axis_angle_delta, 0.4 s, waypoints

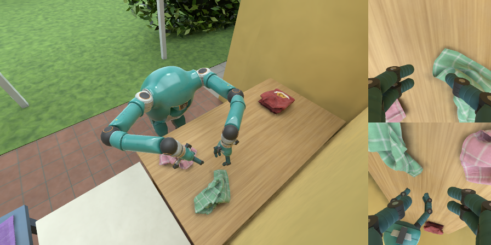R 560 -171 979, 13 57 -81, -95 -16 -27, 52, tips 0 -35 146, 12 34 147, -12 34 146. L 608 -29 901, 3 -2 -100, 98 -17 3, 46, tips 0 32 146, 12 -31 147, -12 -31 147. Base. Camera 869 -476 1763, -53 37 -76, 56 83 2

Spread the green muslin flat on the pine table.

right position: -3.3 -1.6 0.3; rotation: 0.67 0.11 -0.73 14.8; gripper: 5.2; thumb: 0.0 0.0 0.0; index: 0.0 0.0 0.0; middle: 0.0 0.0 0.0
left position: 3.1 -0.5 -2.6; rotation: 0.07 0.08 -0.99 20.5; gripper: 4.5; thumb: 0.0 0.0 0.0; index: 0.0 0.0 0.0; middle: 0.0 0.0 0.0
base: 0.0 0.0 0.0
